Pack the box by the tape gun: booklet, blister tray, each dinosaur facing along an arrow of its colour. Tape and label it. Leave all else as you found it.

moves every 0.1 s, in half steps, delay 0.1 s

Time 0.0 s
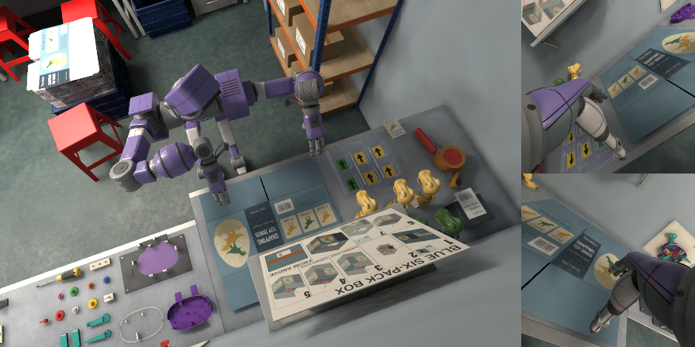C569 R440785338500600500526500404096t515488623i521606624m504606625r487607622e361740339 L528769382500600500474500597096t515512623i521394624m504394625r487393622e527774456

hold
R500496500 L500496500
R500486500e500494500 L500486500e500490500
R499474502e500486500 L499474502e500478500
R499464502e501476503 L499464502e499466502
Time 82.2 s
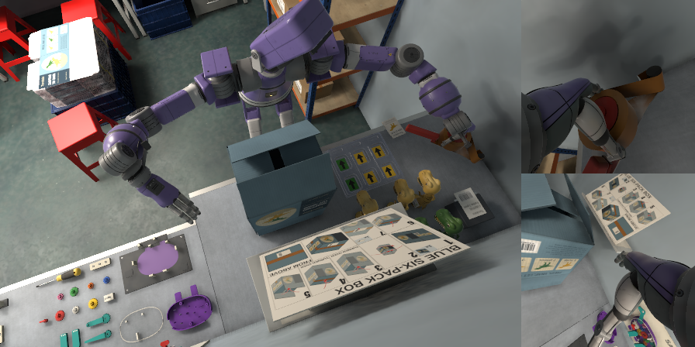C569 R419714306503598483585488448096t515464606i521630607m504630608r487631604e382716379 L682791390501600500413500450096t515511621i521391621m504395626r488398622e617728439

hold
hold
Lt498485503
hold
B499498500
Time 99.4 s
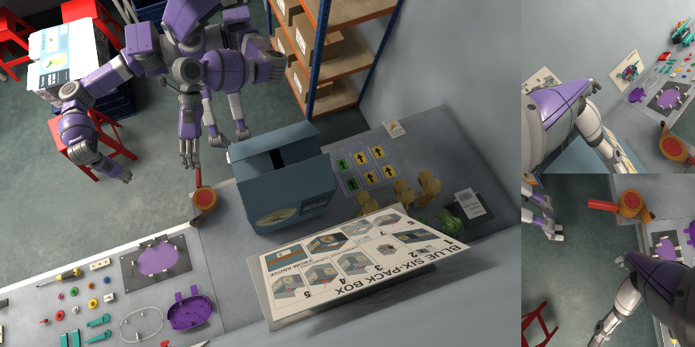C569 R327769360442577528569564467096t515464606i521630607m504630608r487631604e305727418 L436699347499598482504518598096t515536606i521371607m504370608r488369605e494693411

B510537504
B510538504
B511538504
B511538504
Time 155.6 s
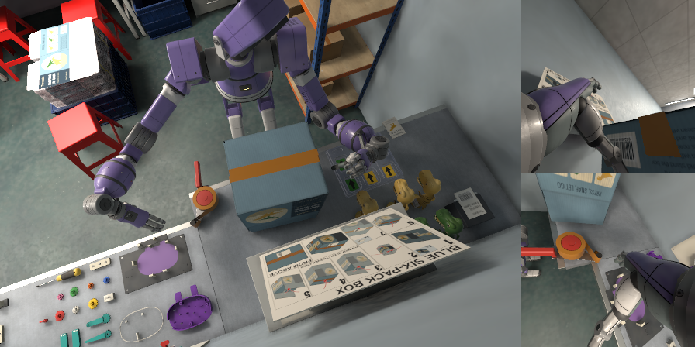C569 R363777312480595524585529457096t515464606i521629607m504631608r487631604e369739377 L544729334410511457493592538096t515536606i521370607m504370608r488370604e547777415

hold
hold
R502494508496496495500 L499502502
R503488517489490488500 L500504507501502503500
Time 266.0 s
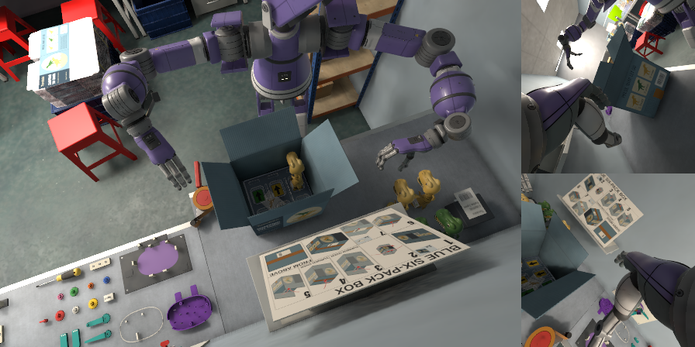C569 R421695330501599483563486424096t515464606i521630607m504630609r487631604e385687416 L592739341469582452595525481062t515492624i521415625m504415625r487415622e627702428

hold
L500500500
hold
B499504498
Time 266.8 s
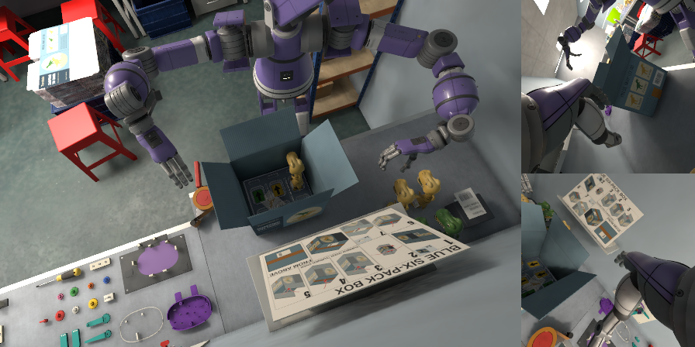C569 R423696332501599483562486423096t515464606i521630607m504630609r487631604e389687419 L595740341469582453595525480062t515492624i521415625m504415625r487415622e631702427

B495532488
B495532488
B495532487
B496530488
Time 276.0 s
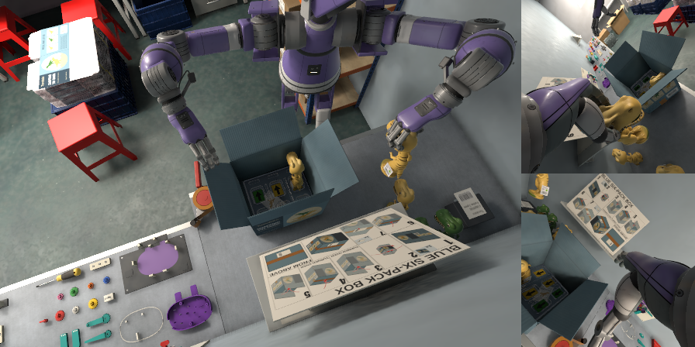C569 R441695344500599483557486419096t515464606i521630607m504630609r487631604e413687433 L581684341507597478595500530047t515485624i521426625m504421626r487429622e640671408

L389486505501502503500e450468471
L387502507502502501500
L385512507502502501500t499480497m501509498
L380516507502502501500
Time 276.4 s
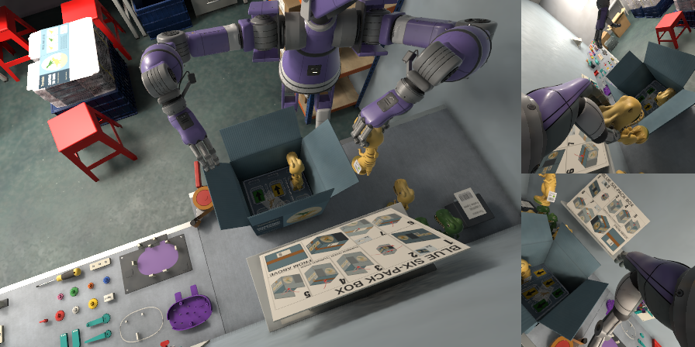C569 R441696343500599483557486419096t515464606i521630607m504630609r487631604e413688432 L556680342507598479596500530047t515485624i521426625m504421626r487429622e627664400

L381520505502504501500e427480468
L383518506502504501500
L379518508503502502500
L379520508503502502500e410492473
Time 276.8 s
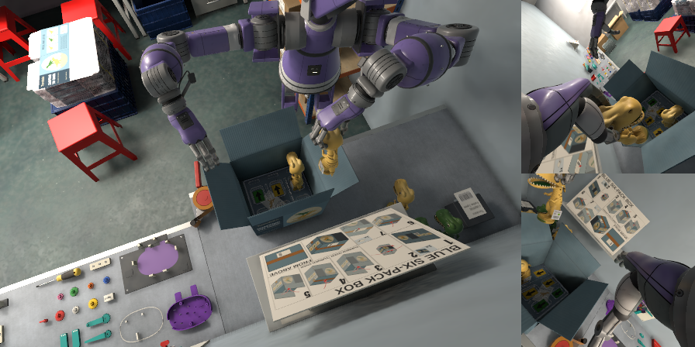C569 R441695343500599483557486419096t515464606i521630607m504630609r487631604e413687433 L530684344506598481596500527047t514485624i521427625m504421626r487429622e611660393

L386516505502502501500e408490482
L395514507502502501500e412496487
L416514507t501480496r501502500e429500491
L442510504499502502500
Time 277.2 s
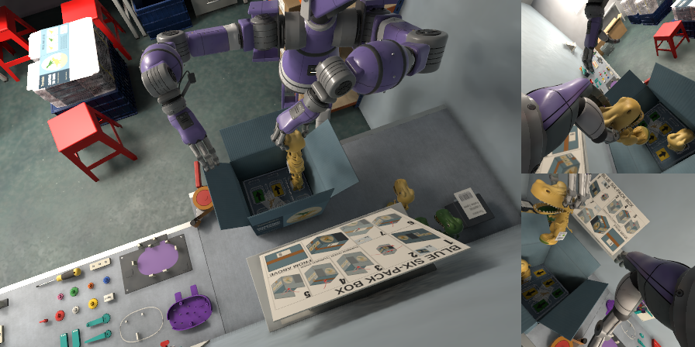C569 R441695344500599483557486419096t515464606i521630607m504630609r487631604e413687433 L505688345505598483597499526045t514485624i521427625m505422625r487429622e591659388

L468506501
L488498499
hold
hold
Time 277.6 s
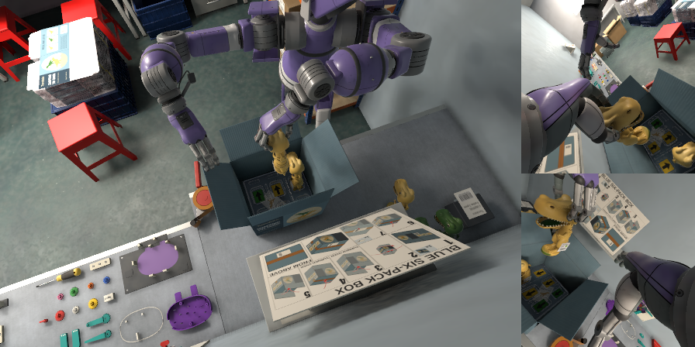C569 R441695344500599483557486419096t515464606i521630607m504630609r487631604e413688433 L496689346505598483597500525045t514485624i521427625m505422625r487429622e583659388

L500500500t502480497r500501500
L497498505
L495496511500498500500
L491496518500496500500
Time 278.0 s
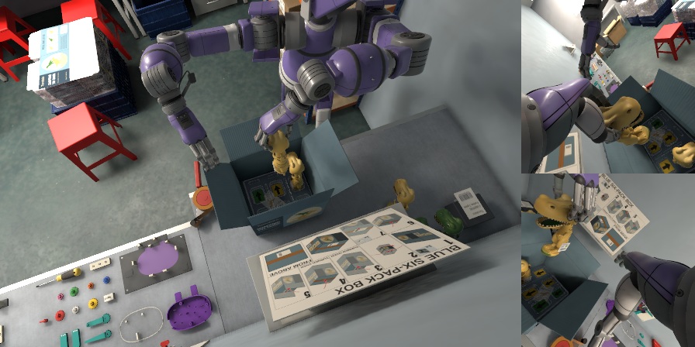C569 R441695343500599483557486419096t515464606i521630607m504630609r487631604e413688433 L496689346504598483597500525045t515485624i521427625m505422625r487429622e583659388

L487498523500494500500
L486500522500494500500
L485502519500496500500
L489504512502496501500
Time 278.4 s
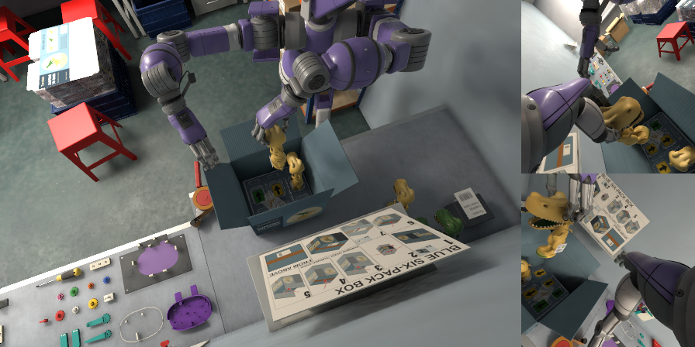C569 R441695344500599483557486419096t515464606i521630607m504630609r487631604e413688433 L494689351505598483596500529045t515485624i521427625m505422625r487429622e583657389

hold
hold
hold
L499518502498500499500
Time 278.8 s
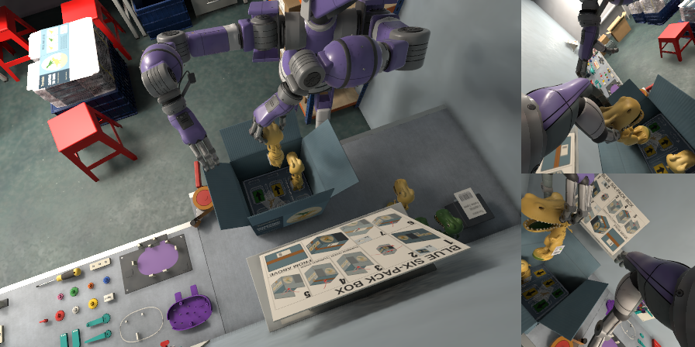C569 R441695343500599483557486419096t515464606i521630607m504630609r487631604e413688433 L492689352505599484595500531045t515485624i521427625m505422625r487429622e582656389

L498540503494500498500e508502498
L498568503493500500500e513508494
L498586503493500500500e511514491
L498598503e509522487
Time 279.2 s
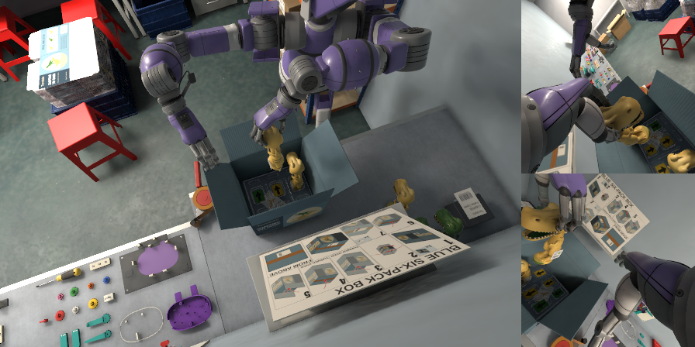C569 R441695344500599483557486419096t515464606i521630607m504630609r487631604e413687433 L492698352506598480595501531045t515485624i521427625m505422625r487429622e584657389

L500600500e504528483
L500602500e499530483
L500604500e495532482
L500600500e492534483
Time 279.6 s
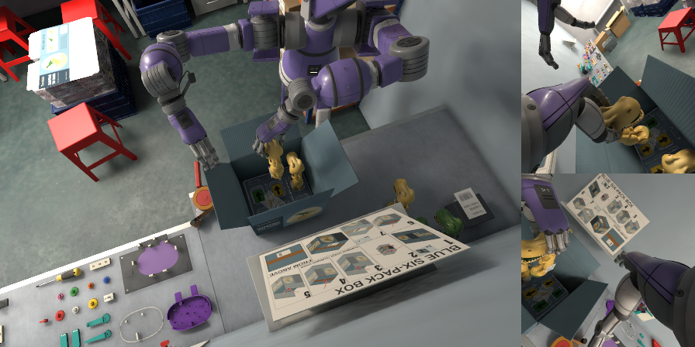C569 R441695344500599483557486419096t515464606i521630607m504630609r487631604e413687433 L492720353506598479595501531045t515485624i521427625m505422625r487429622e584663385

L500602500e489536483
L499602502
L501602503
L500588500
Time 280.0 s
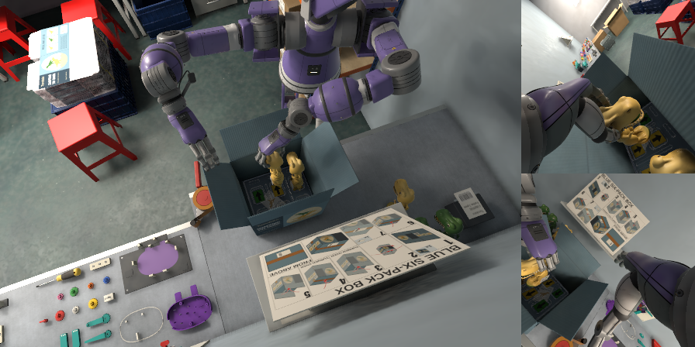C569 R441695344500599483557486419096t515464606i521630607m504630609r487631604e413688433 L492743353506598479595501531045t515485624i521427625m505422625r487429622e582671381

L500582500
L500572500
L501562498e502558487
L501548498e504550491
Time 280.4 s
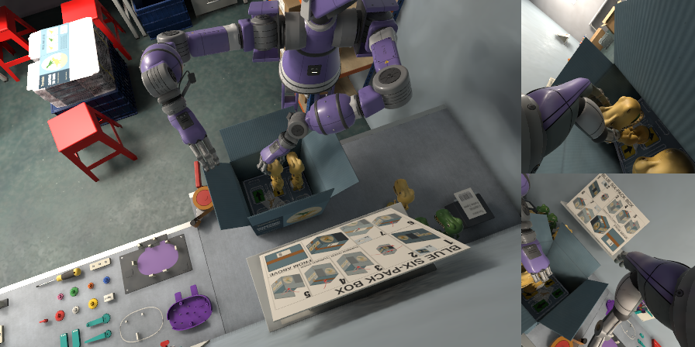C569 R441695344500599483557486419096t515464606i521630607m504630609r487631604e413688433 L492761353506598479595501531045t515485624i521427625m505422625r487429622e580683378

L500532500
L500516500m499508497r501501500
hold
hold
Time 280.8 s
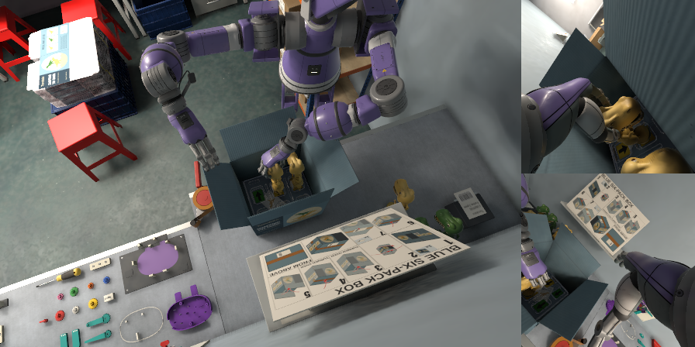C569 R441695344500599483557486419096t515464606i521630607m504630609r487631604e413687433 L492769353506598479595501531045t515485625i521427625m504422625r487429622e580690377

hold
hold
hold
L500504500497502501500
L502508501497504501500
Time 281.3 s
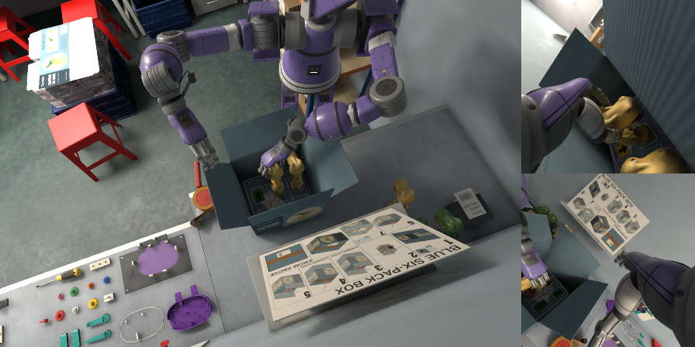C569 R441695344500599483557486419096t515464606i521630607m504630609r487631604e413687433 L492769353506598479595501531045t516485625i521427625m504422625r487429622e580690377

L502512501
L500512500498502499500
L500512500
L500510500
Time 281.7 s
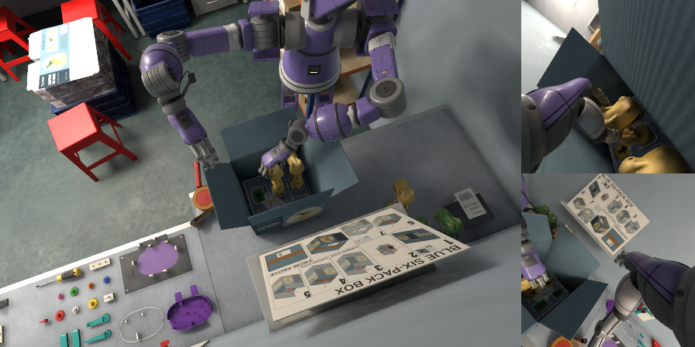C569 R441695343500599483557486419096t515464606i521630607m504630609r487631604e413687433 L492771353505597477596502529045t516485625i521427625m504422625r487429622e580692376

L500510500
L500510500
L501512503500502500500
L499512504
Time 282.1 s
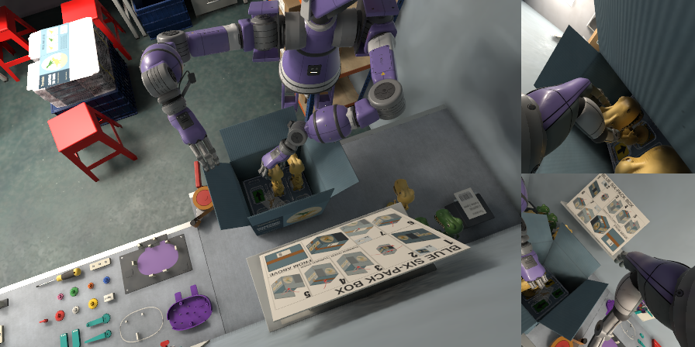C569 R441695344500599483557486419096t515464606i521630607m504630609r487631604e413687433 L492774353505597477596501528045t516485625i521427625m504422625r487429622e580694376

L499510502
L500508500
L500508500
hold
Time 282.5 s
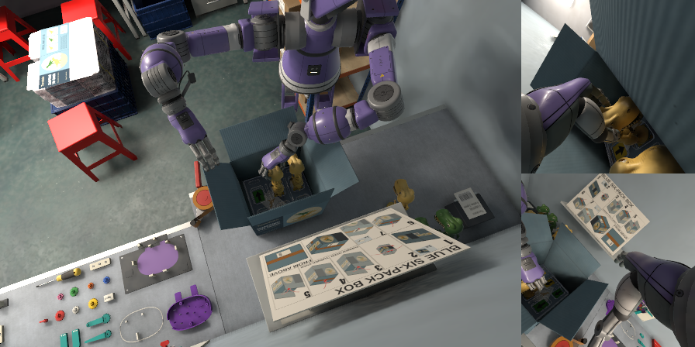C569 R441695344500599483557486419096t515464606i521630607m504630609r487631604e413687433 L492776353505597477596501527045t516485625i521427625m504422625r487429622e580696376

Lt499480496r500501499
hold
hold
Lt500490499i500505500m500504500
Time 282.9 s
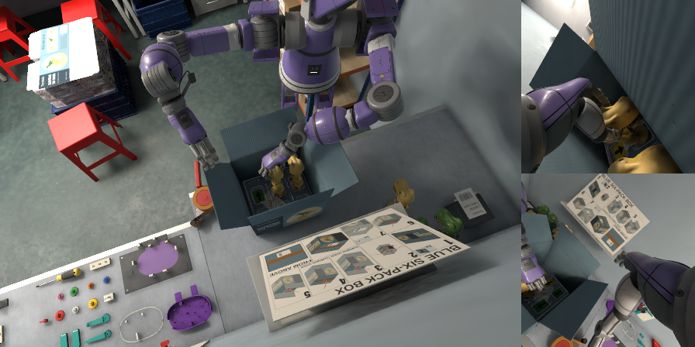C569 R441695344500599483557486419096t515464606i521630607m504630609r487631604e413687433 L492776353505597477596501528045t515485624i521427625m504422624r487429622e579696376

Lt501500500i501500500m500501500r500500501
Lt501501500i500499500m500499500r500499500
Lt500501500i500498500m500498500r500498500
Lt500501500i499498500m500497500r500497500
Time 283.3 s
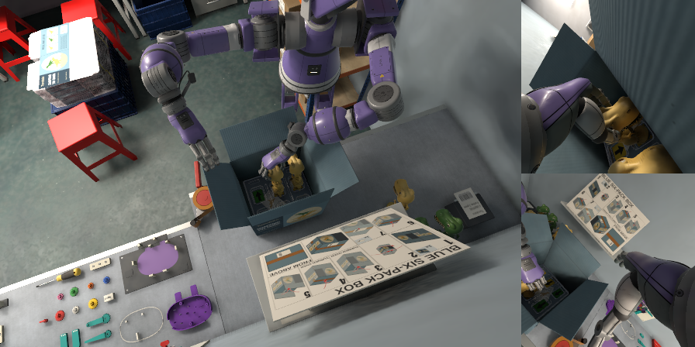C569 R441695344500599483557486419096t515464606i521630607m504630609r487631604e413687433 L492776353505597477596502527048t516487625i522426625m504422625r487428622e580696376

Lt500502500i500497500m500497500r500497500
Lt500506500i500490500m500493500r500489500
Lt500505500m500495500r500488500
Lt500503500m500497500
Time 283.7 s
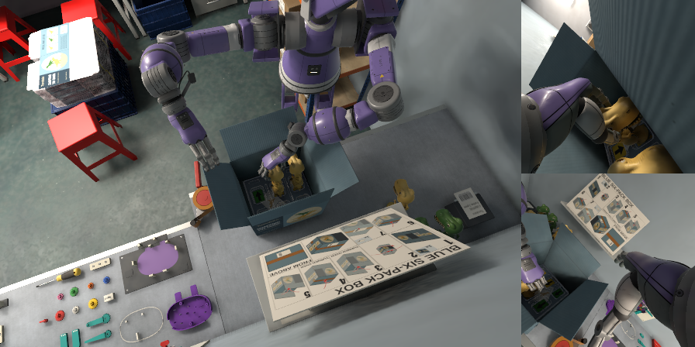C569 R441695344500599483557486419096t515464606i521630607m504630609r487631604e413687433 L492777353505597477596501528055t516489625i521422625m504417625r487423622e580696376

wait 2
Lt500499500
hold
L500498500
L500490500
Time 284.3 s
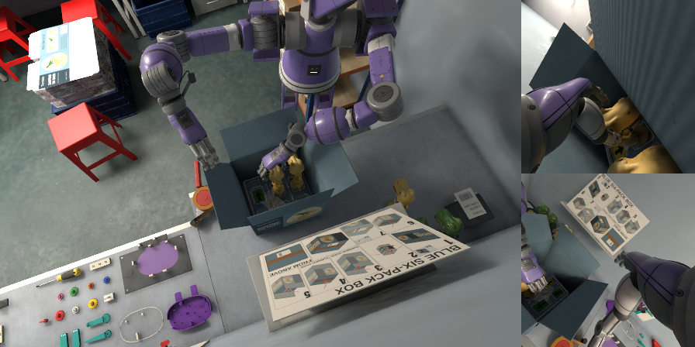C569 R441695344500599483557486419096t515464606i521630607m504630609r487631604e413687433 L492777353505597477596501528062t515492625i521415625m504414625r487414622e579696376

L500478500
L500462500
L499446502e505458503
L500432500e507446507
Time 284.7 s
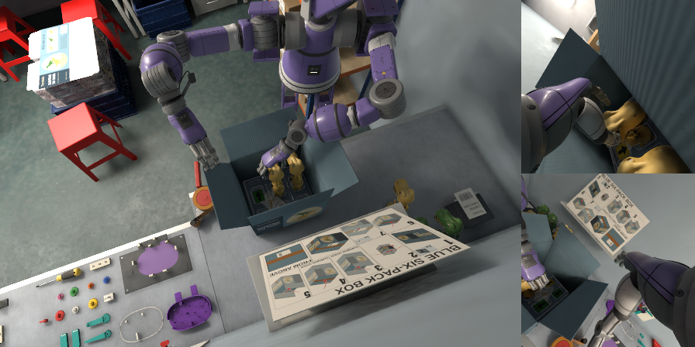C569 R441695343500599483557486419096t515464606i521630607m504630609r487631604e413687433 L492770353505597477596501528062t515491625i521415625m504414625r487414622e580693376

L500416500e509436511
L500400500e511430517
L501390503e514432519
L502382501e516434523
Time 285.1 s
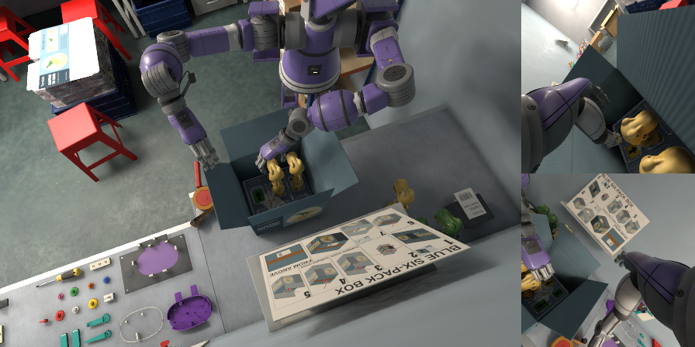C569 R441695344500599483557486419096t515464606i521630607m504630609r487631604e413688432 L492751353505597476596502528062t515491625i521415625m504414625r487414622e582680379

L507388500e520446521
L522402496e530456520
L543426493
L568446488
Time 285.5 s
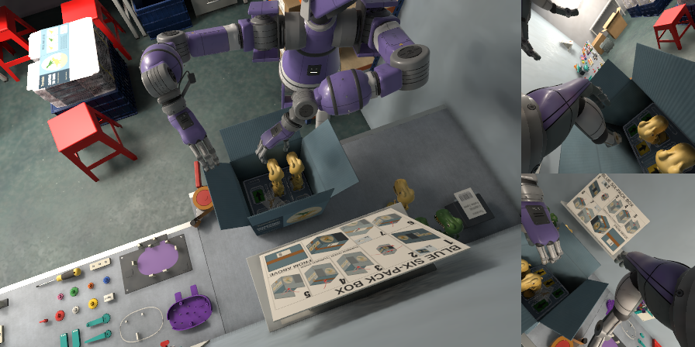C569 R441695344500599483557486419096t515464606i521630607m504630609r487631604e413688432 L495727353505597476596502527062t515491625i521415625m504414625r487414622e587667383

L595472484499500497500
L610486482e597506521
L616492481499502497500e599510528
L618494482499502497500e596516533
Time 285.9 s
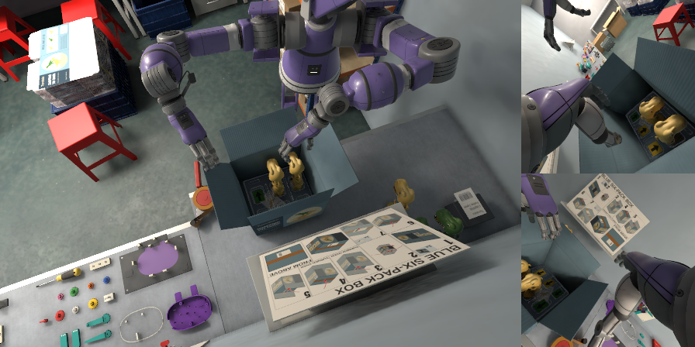C569 R441695343500599483557486419096t515464606i521630607m504630609r487631604e413687433 L516721350506597476596501527062t515491625i521415625m504414625r487414622e605666387

L620496482501502496500e594524536
L619496481e586526541
L616500481501500496500
L616506481501502496500
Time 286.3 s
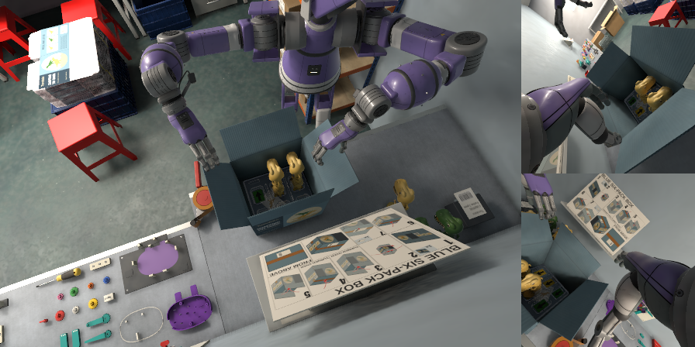C569 R441695344500599483557486419096t515464606i521630607m504630609r487631604e413688433 L542720345507597475597499526062t515491625i521415625m504414625r487414622e626671395

L612522481
L608534478502504497500e552538537
L607544477502504497500e545534537
L604550478501504496500
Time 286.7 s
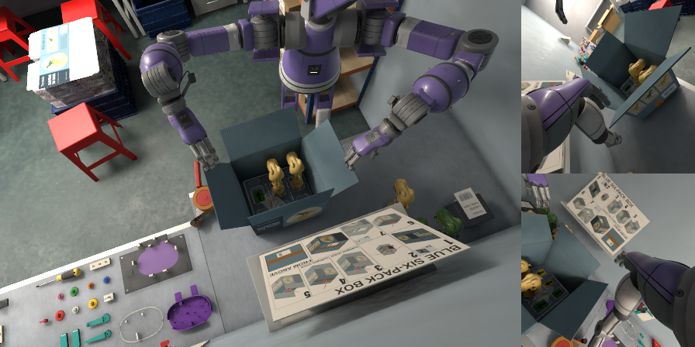C569 R441696344500599483557486419096t515464606i521630607m504630609r487631604e413687433 L567726341509597476597497523062t515491625i521415625m504414625r487414622e640680404

L604554478501506496500
L603558480503506495500
L598560479
L591566479501502496500e513524513
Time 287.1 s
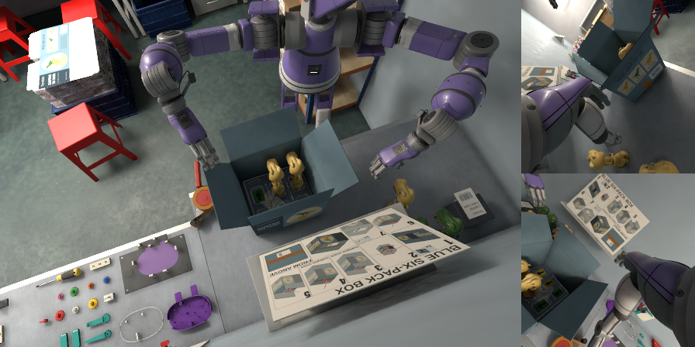C569 R441695344500599483557486419096t515464606i521630607m504630609r487631604e413687433 L590738337510597477598494519062t515491625i521415625m504414625r487414622e648689411

L585576480
L574578482501500496500
L564578483501498496500
L550562486501498496500
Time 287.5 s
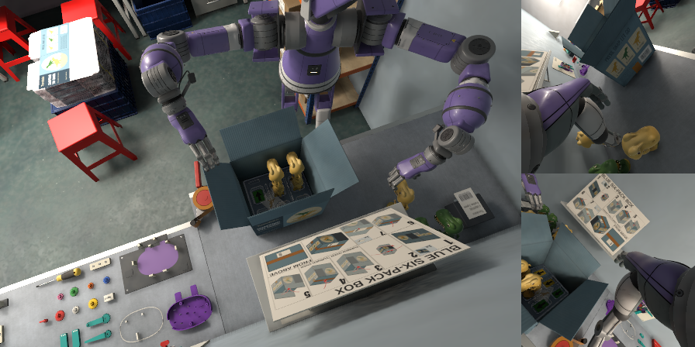C569 R441695344500599483557486419096t515464606i521630607m504630609r487631604e413687433 L608755332512597478598492519062t515491625i521415625m504414625r487414622e650695413

L534544492
L521524494
L507510497
hold
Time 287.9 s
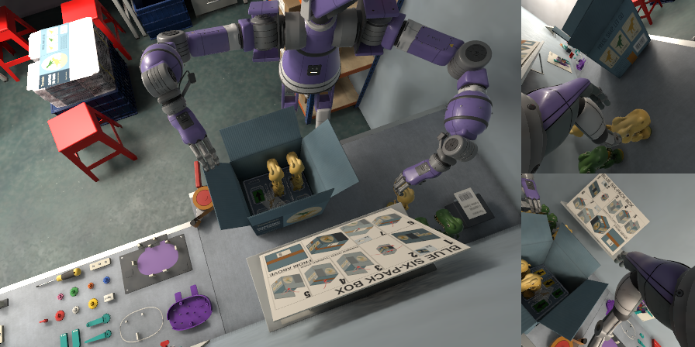C569 R441695344500599483557486419096t515464606i521630607m504630609r487631604e413687433 L615763330514597478598490520062t515491625i521415625m504414625r487414622e650699412

hold
hold
L501510498t500506500i500494500m500495501r500495500
L503524495t500508500i500492500m500492501r500492500
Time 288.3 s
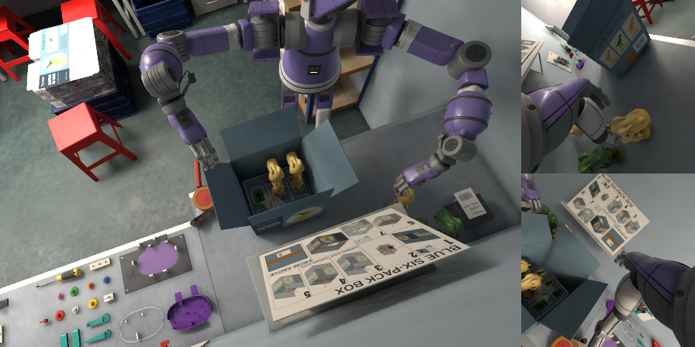C569 R441695344500599483557486419096t515464606i521630607m504630609r487631604e413687433 L615763330514597478598490520062t515492625i521415625m504414625r487414622e649700412

L506538492i500493500
L507544490498500499500e492512487
L507546490e490512486
L506542492
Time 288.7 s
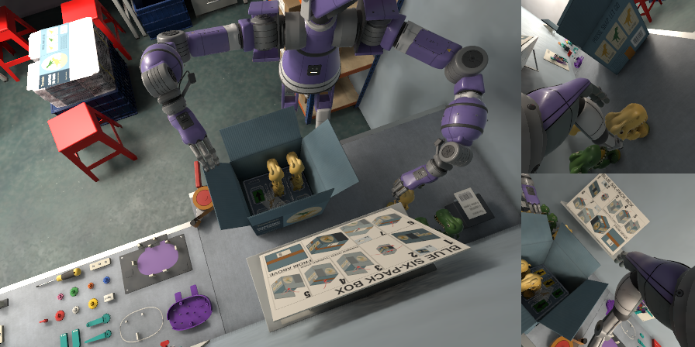C569 R441696343500599483557486419096t515464606i521630607m504630609r487631604e413687433 L616772329514596478598490520077t515499625i521407625m504407626r487406622e648702410

L507538493
L504530493
L501518496
L501508498
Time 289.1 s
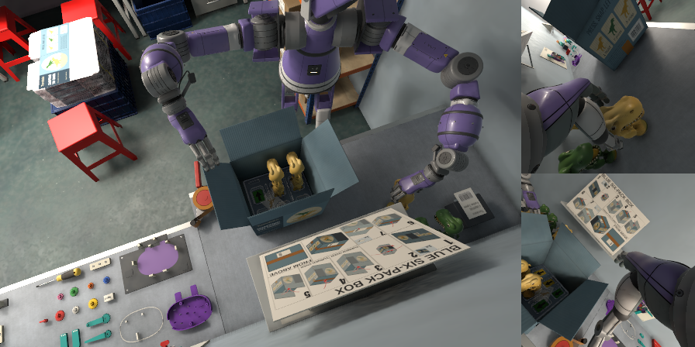C569 R441695343500599483557486419096t515464606i521630607m504630609r487631604e413687433 L617779327514596478598490519078t515499625i521407625m504407626r487406622e646706408

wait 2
Lt500498500i500502500m500502500r501502500
Lt500496500i500505500m500504500r501504500
Lt500496500m500504500
Lt500496500i500505500m500505500r500504500
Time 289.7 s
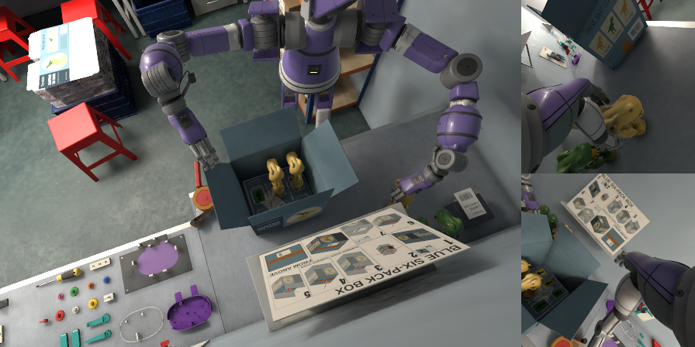C569 R441695344500599483557486419096t515464606i521630607m504630609r487631604e413687433 L617780327515596478598490520072t515497625i521410625m504409626r488409622e646706407

Lt499496500i500505500m500505500r500504500
Lt499496500i500505500m500505500r500504500
Lt500496500i500505500m500505500r500504500
Lt500496500i500505500m500505500r500504500
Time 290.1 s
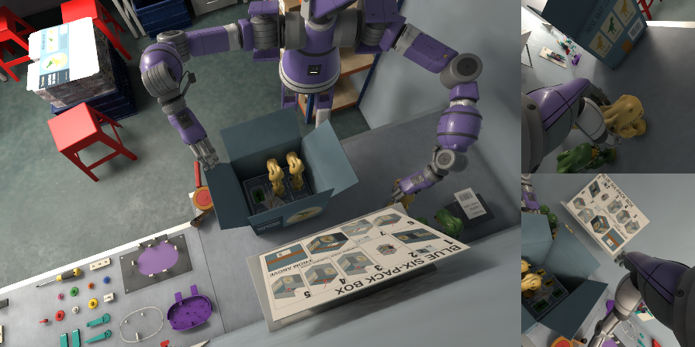C569 R441695344500599483557486419096t515464606i521630607m504630609r487631604e413687433 L617780327515596478598490520062t515492625i521416625m504415626r488413622e646706407

Lt500496500i500505500m500506500r500505500
Lt500496500i500505500m500506500r500505500
Lt500496500i500505500m500506500r500505500
Lt500501500i500505500m500500499r500505500
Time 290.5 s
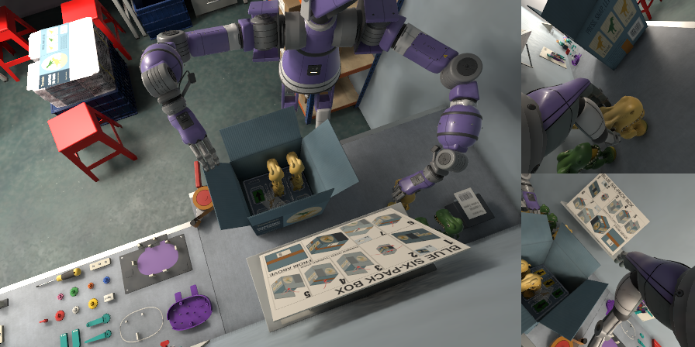C569 R441695344500599483557486419096t515464606i521630607m504630609r487631604e413687433 L617780327515596478598490520053t515489625i521422625m504421626r488419622e646706407

Li500505500r500505500
Li500505500r500505500
Lt500495500i500502500m500502500r500506500
Lt501486499i500504499m500504500
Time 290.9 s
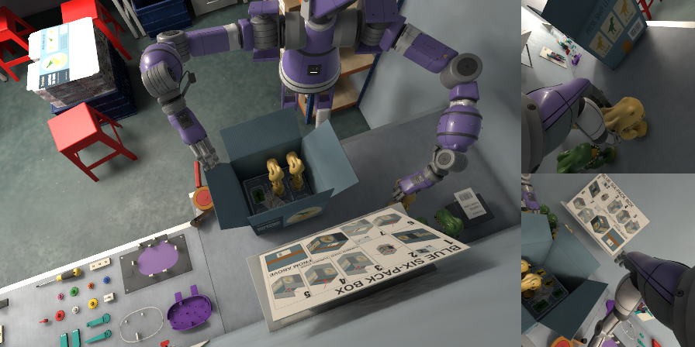C569 R441695344500599483557486419096t515464606i521630607m504630609r487631604e413687433 L617780327515596478598490520052t515491625i521427626m504420625r488425622e646706407

Lt501478497i500508498m501506499
Lt501479497i499511498m501506499
Lt501479497i499514497m500509498r500502500
Lm500510498
